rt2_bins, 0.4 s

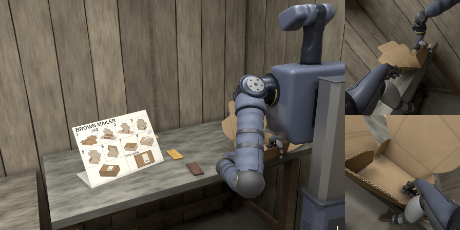R 425 -129 817, 0 0 -100, 97 26 0, 65, tips 15 4 125, 21 83 125, 4 86 125, -13 83 122, -27 86 109. L 300 154 843, 47 -36 -80, -64 48 -60, 85, tips 15 3 124, 21 -97 125, 4 -97 125, -13 -97 122, -28 -97 106. Base. Camera -893 744 1522, 93 -22 -30, -24 -97 -4

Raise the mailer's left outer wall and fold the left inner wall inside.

0 132 129 128 128 131 127 83 128 128 128 128 128 128 128 128 128 128 128 128 128 128 128 128 128 128 128 128 128 30 128 128 128 128 128 128 128 128 128 128 128 128 128 128 128 128 128 128
